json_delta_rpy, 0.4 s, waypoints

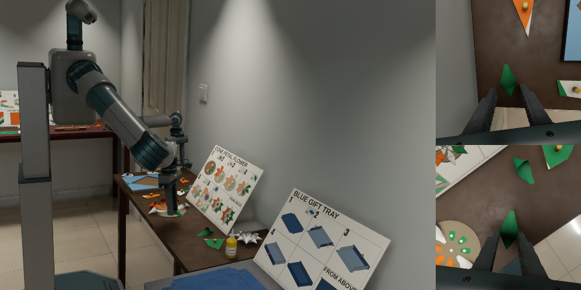R 391 -334 69, 9 -8 -99, -65 -76 0, 35. L 638 322 58, 9 2 -100, -98 -19 -9, 47. Camera -122 -1799 758, 42 87 -25, 91 -41 7

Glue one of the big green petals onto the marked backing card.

{"right": {"position": {"x": -5.5, "y": 49.0, "z": 1.6}, "rotation": {"roll": 0.1, "pitch": 0.2, "yaw": 53.7}, "grip": 0.24}, "left": {"position": {"x": 0.2, "y": 0.2, "z": 0.2}}}
